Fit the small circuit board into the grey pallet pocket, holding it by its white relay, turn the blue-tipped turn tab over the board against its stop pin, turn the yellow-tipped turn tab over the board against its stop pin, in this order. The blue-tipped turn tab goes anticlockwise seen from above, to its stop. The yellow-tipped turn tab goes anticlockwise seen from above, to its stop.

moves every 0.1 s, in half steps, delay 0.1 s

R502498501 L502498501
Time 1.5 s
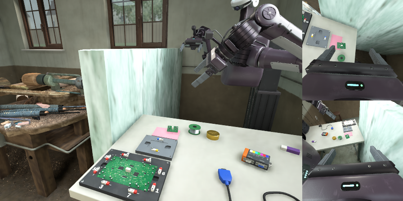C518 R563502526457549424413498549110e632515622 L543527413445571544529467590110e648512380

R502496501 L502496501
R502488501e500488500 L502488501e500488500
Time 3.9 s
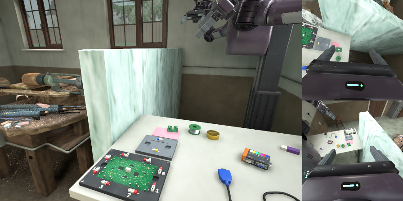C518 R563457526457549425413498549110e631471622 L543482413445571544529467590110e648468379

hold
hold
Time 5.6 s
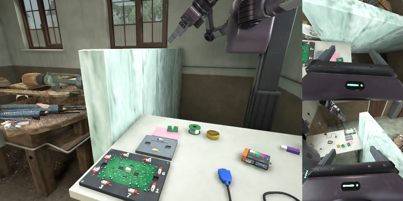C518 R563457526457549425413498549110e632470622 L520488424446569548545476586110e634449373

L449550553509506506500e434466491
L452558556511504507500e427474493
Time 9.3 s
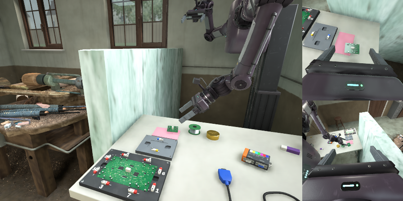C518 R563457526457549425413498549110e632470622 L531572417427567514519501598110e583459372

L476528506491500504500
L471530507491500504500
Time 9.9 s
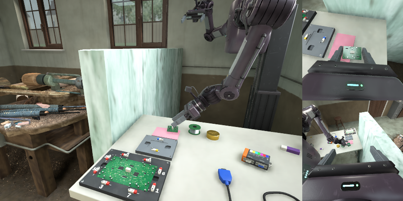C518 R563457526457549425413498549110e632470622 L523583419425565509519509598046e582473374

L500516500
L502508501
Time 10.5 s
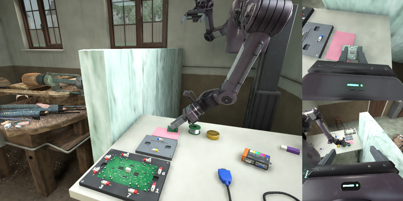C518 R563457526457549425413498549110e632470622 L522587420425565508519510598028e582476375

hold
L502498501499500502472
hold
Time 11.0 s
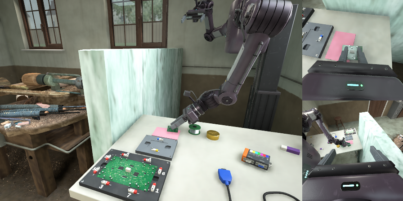C518 R563457526457549425413498549110e632470622 L522587420424565508519510598028e582477375

hold
hold
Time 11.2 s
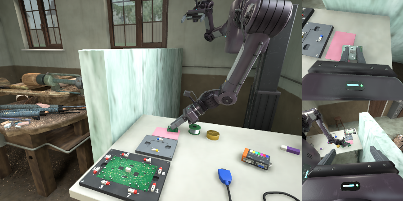C518 R563457526457549425413498549110e632470622 L522587420424565508519510598015e582477375

hold
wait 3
L502488501
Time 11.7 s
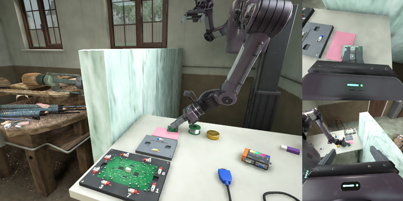C518 R563457526457549425413498549110e632470622 L522587420424565508519510598014e582476375

L501476498502498499500
L495472488511488497500
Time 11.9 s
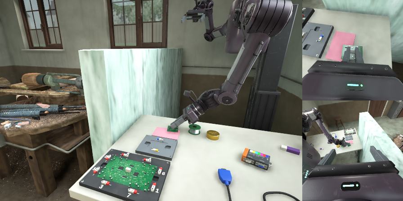C518 R563457526457549425413498549110e632470622 L522585420424565508519510598014e582474375

L488472476518476494500
L483474464514460495500
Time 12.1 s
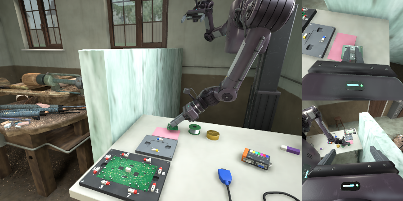C518 R563457526457549424413498549110e632470622 L522583418425566507515506599014e582472374

L477476455504450499500
L476484450500446500500
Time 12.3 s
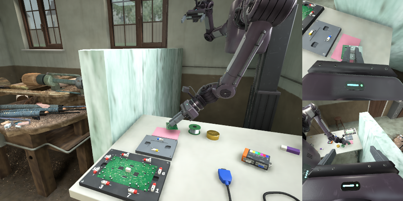C518 R563457526457549425413498549110e632470622 L520580414426567500501500600014e582469374

L477494448500444500500
L476498450500444500500
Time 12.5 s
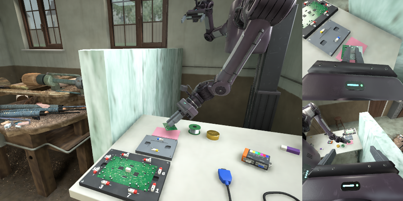C518 R563457526457549425413498549110e632470622 L516578407428567482475500597014e581469374

L476500450498444499500
L477498453498446499500
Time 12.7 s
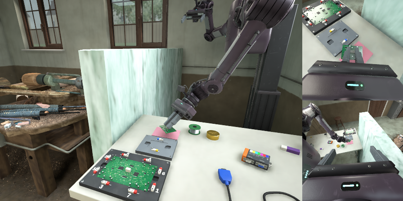C518 R563457526457549425413498549110e632470622 L513579402434567467455500589014e580471375

L477498455500446500500e497542510
L478500451500446500500e504566516
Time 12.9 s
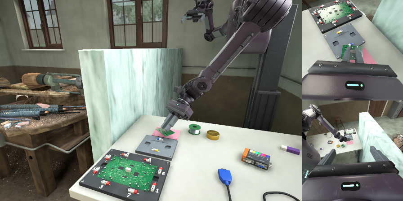C518 R563457526457549425413498549110e632470622 L510578397441566454438500578014e579475376

L481504445500444500500e508586525
L481506454500448500500e503592534
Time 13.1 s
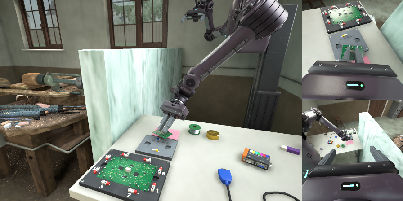C518 R563457526457549425413498549110e633470622 L508579392449567445426500568014e580479377

L486514461501456498500
L491514471501466498500
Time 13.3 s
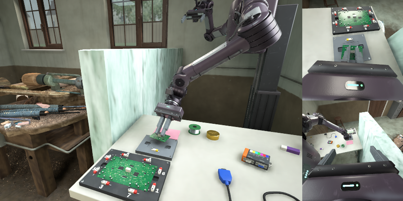C518 R563457526457549425413498549110e633470622 L505579387461567436414499551014e580488380

L494510482500476500500
L498510491498488501500
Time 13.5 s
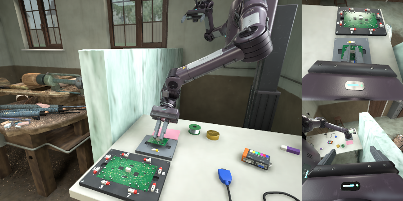C518 R563457526457549425413498549110e632470622 L504581383471567432408500539014e580495384

L501508498
L502504501500500500500
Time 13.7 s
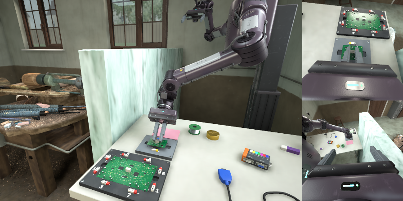C518 R563457526457549425413498549110e632470622 L503583382475566430406500534014e579498386

hold
hold
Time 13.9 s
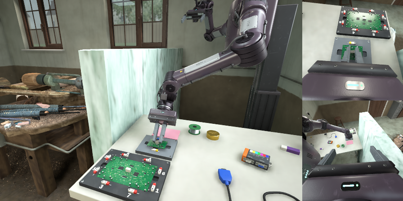C518 R563457526457549425413498549110e632470622 L503583382475566430406500534014e579498386

L504502501498500499500
L504504501497500497500
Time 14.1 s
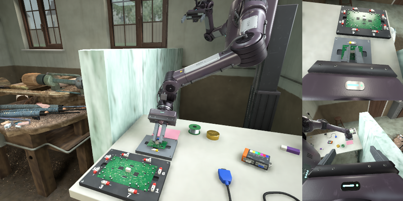C518 R563457526457549425413498549110e633470622 L503583382475567430406500534014e579498386

L504506501
L502504501498500499500
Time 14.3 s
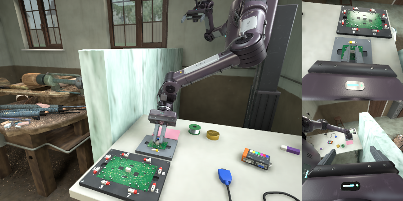C518 R563457526457549425413498549110e632470622 L503584382476566429406502534014e579499387

L501502502
L500500506
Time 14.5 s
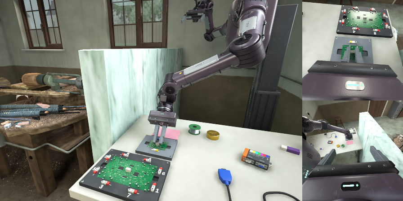C518 R563457526457549425413498549110e632470622 L503585382476566428406502534014e578499387

L501498504503500503500
L502498501505500503500
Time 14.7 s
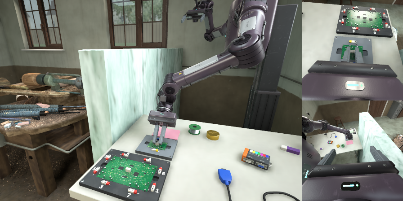C518 R563457526457549425413498549110e632470622 L503585382476565428406502534014e578500387

hold
hold
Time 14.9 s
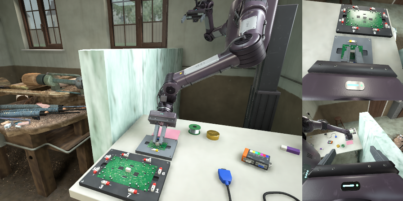C518 R563457526457549425413498549110e632470622 L503585382475567430406500534014e579499387

hold
L502498501500500500514
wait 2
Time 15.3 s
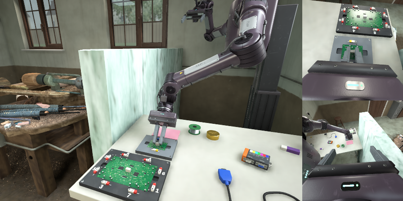C518 R563457526457549425413498549110e632470622 L503585382475567430406500534014e579499387

hold
hold
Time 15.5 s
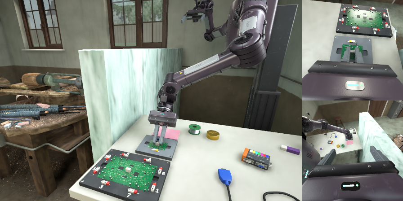C518 R563457526457549425413498549110e632470622 L503585382475567430406500534021e579499387

hold
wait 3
L502484501
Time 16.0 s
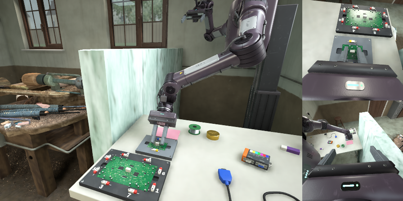C518 R563457526457549425413498549110e632470622 L503585382475567430406500534028e579499387

L503470505499500502472
L505472526495500503500
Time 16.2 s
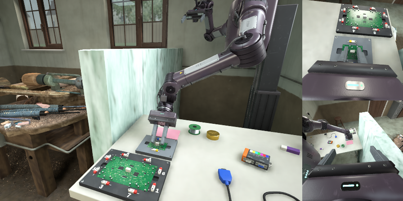C518 R563457526457549425413498549110e632470622 L503584382475567430406500534028e579499386

L506482547489500503500
L505498557486500505500
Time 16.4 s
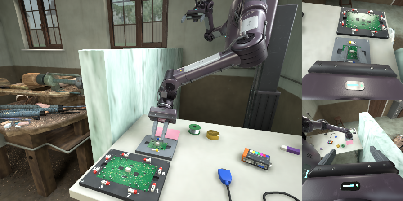C518 R563457526457549425413498549110e632470622 L504581384474566429406500534026e580500387

L505510553488500505500
L504518532493500502500
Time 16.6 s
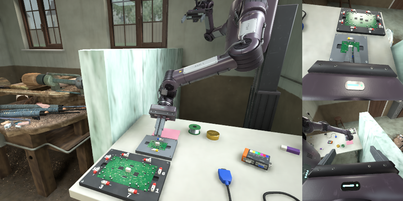C518 R563457526457549425413498549110e632470622 L504581392473561425406500534000e578505391

L503518511
L502514499
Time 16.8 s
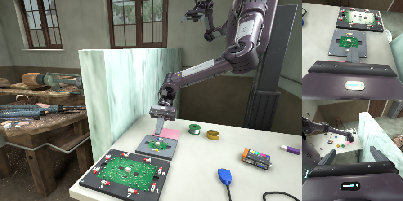C518 R563457526457549424413498549110e632470622 L504583395473559424406500534000e577505392

L501506496
L500500492
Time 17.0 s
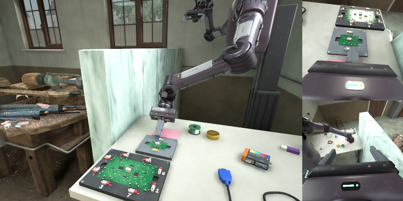C518 R563457526457549424413498549110e632470622 L504585395473559424406500534000e576505393

L497498487
L498498485
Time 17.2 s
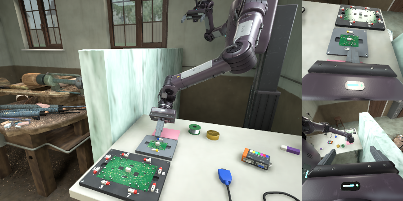C518 R563457526457549425413498549110e632470622 L504585394473559424406500534000e576505393

L500498485
L504498486
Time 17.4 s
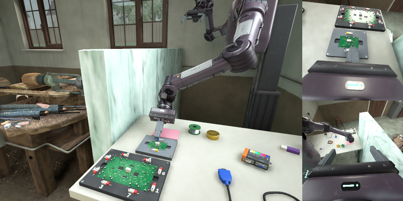C518 R563457526457549424413498549110e633470622 L503585393473559424406500534000e576504392

L506498487
L509498490
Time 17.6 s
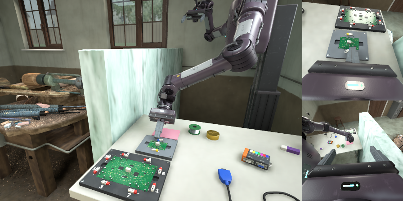C518 R563457526457549424413498549110e633470622 L503585391473559424406500534000e576503391

L510498492
L511498497
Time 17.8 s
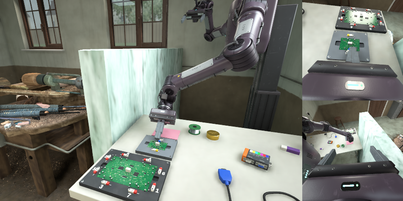C518 R563457526457549425413498549110e632470622 L504585390473559424406500534000e577502390

L511498499
L510498501
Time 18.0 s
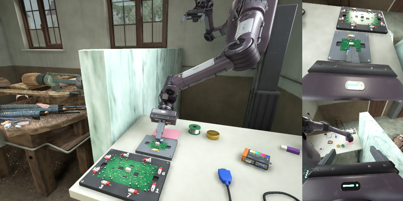C518 R563457526457549424413498549110e632470622 L505585389473559424406500534000e577502390

hold
hold
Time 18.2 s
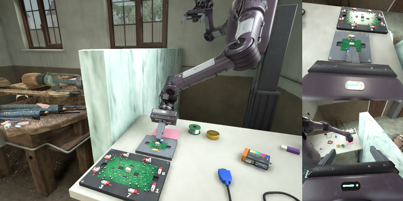C518 R563457526457549425413498549110e632470622 L505585389472559424406500534000e577502390

L508498502
hold
L503496503
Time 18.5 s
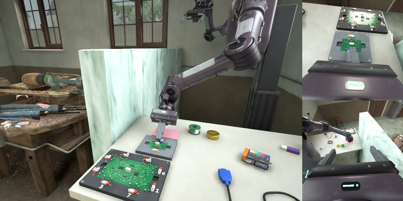C518 R563457526457549425413498549110e633470622 L505585389472559424406499534000e577502390

L499490504
L498482506
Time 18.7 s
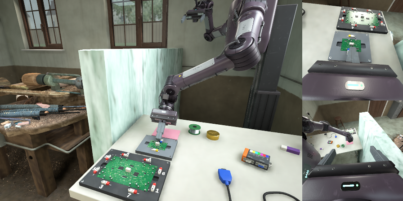C518 R563457526457549424413498549110e633470622 L505584389472559424406500534000e577502390

L501478498
L498480462502500499500
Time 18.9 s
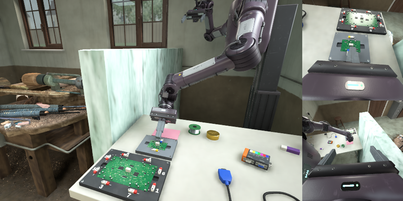C518 R563457526457549424413498549110e633470622 L504583390472559424406500534000e577502390

L493486424507500498500
L494498407509500498500
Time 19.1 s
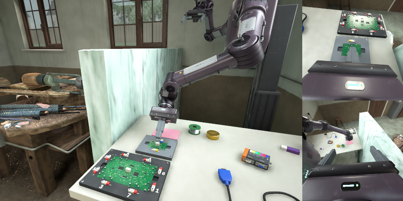C518 R563457526457549424413498549110e633470622 L504581384473560425406500534000e578500388

L497510412509500498500
L500516446
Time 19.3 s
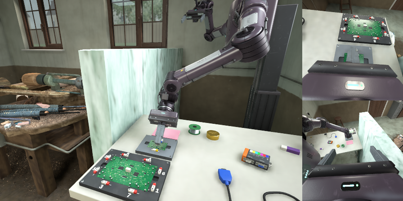C518 R563457526457549425413498549110e633470622 L503582373473563427406500534000e578494384

L502518484
L501512504
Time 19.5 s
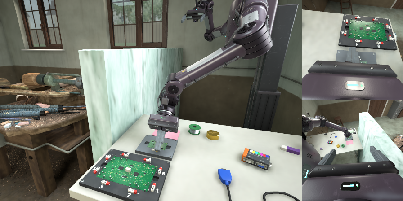C518 R563457526457549425413498549110e632470622 L503584368474564428406500534000e578491382

L502504507
L506498510
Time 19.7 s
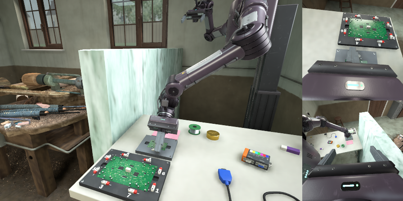C518 R563457526457549425413498549110e633470622 L503585369474564428406500534000e578492383

L509498515
L506498516
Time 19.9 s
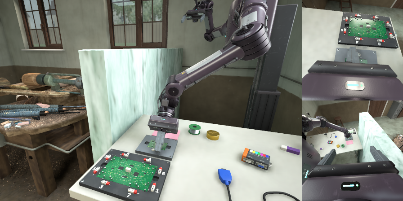C518 R563457526457549425413498549110e632470622 L503585370474564428406500534000e578493383

L504498516
L502500515
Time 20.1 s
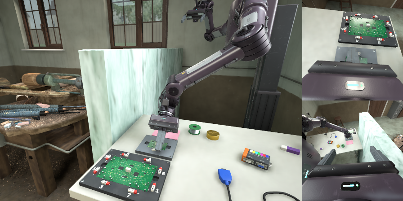C518 R563457526457549425413498549110e632470622 L504585371474564428406500534000e578493383

L498500514
L496500514
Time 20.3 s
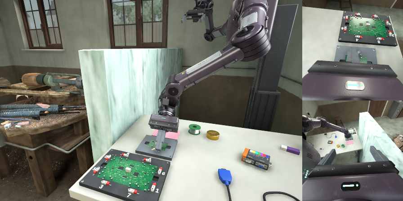C518 R563457526457549425413498549110e632470622 L504585372474564428406500534000e578494384

L493500511
L492500508
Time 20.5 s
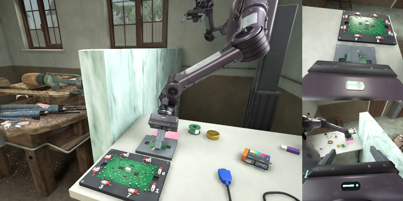C518 R563457526457549424413498549110e632470622 L503585374474564428406500534000e578494384

L490498506
hold
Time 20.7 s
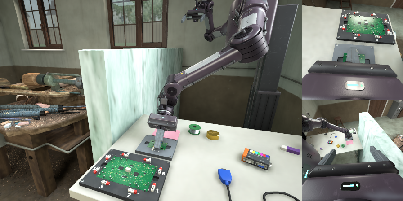C518 R563457526457549425413498549110e632470622 L502585375474564428406500534000e577495385

hold
L501494498
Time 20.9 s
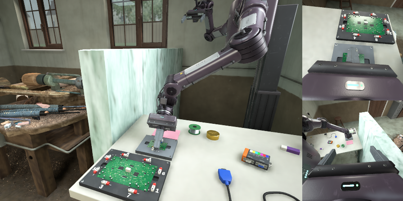C518 R563457526457549425413498549110e632470622 L502585375474564428406500534000e577495385

L505490497
L505482497
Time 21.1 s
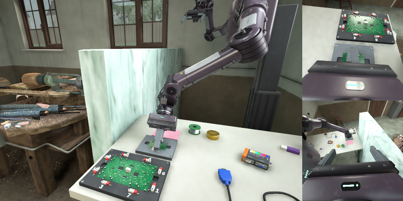C518 R563457526457549425413498549110e632470622 L502585374474564428406500534000e577495385

L506476500500500500540
L508466508500500500540
